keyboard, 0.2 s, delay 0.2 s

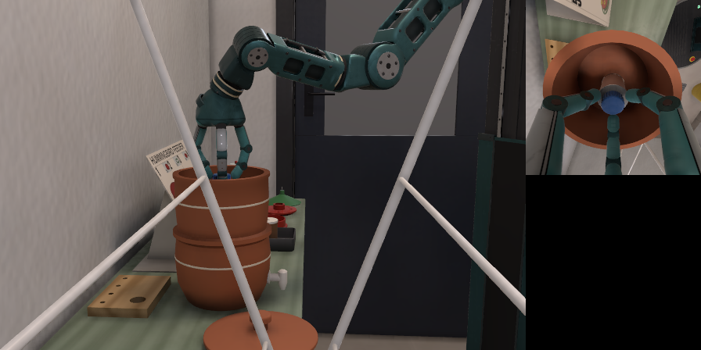R -80 168 1021, 1 100 0, 91 0 -42, 42, tips 0 -30 153, 25 14 152, -25 15 153. Base. Camera 418, 0 17 99, 100 1 0

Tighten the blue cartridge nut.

> a1 r1 q8
